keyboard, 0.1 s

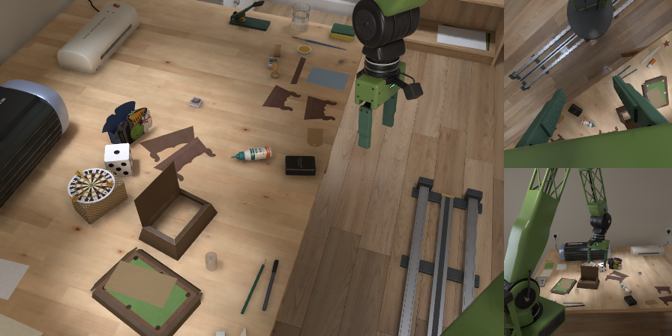R 266 718 775, 10 98 -16, -65 -6 -76, 84. Camera 1146, 1 73 68, 100 -1 0

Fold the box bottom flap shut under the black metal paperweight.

> a5 f17 w16 q2
